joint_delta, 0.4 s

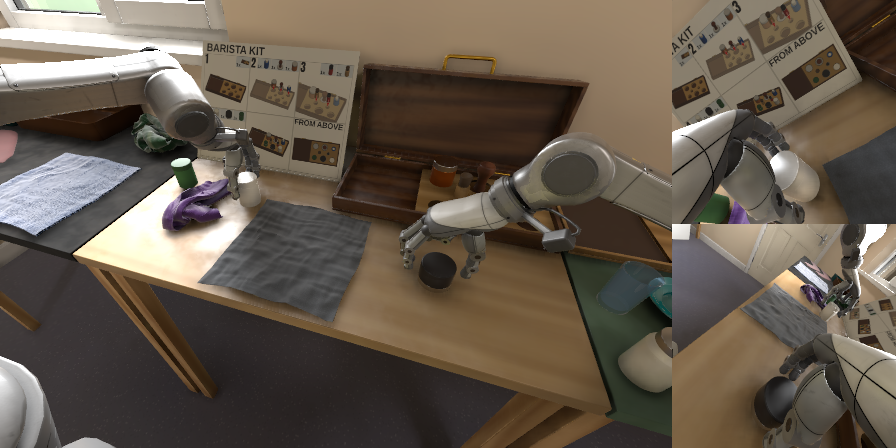R joints 67 52 -55 106 -82 65 157, 507 -39 38, 1 -1 -100, 7 100 0, 75, tips 11 5 134, 26 97 135, 7 97 135, -11 43 71. L joints 77 89 -74 104 -106 59 -131, 616 385 54, 0 0 -100, -99 -15 0, 69, tips 12 -8 134, 26 -94 136, 7 -94 136, -11 -43 71. Torso joints 524. Base. Head 17 41. Camera 135 26 431, 71 22 -66, 29 -96 0

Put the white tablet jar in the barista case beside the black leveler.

R498503501501501500498501t500500500i500500500m500500500r500500500 L501499500502498502503501t500500500i500500500m500500500r500500500 B500500500
